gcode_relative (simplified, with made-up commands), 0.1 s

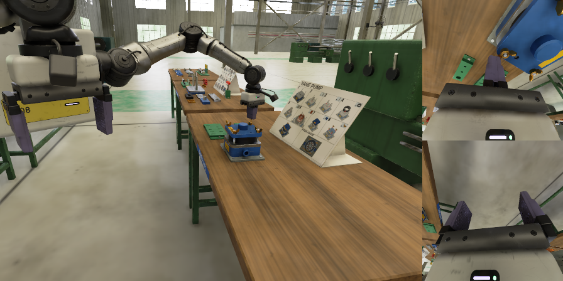R 519 -76 1131, 0 0 -100, 0 -100 0, 94. L 259 711 958, 0 0 -100, -14 -99 0, 0. Camera 911 -176 1256, -66 66 -36, 70 72 2

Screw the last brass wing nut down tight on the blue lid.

T1 G91 G1 X0.0 Y-0.1 Z0.0
T2 G91 G1 X0.3 Y-0.2 Z0.0
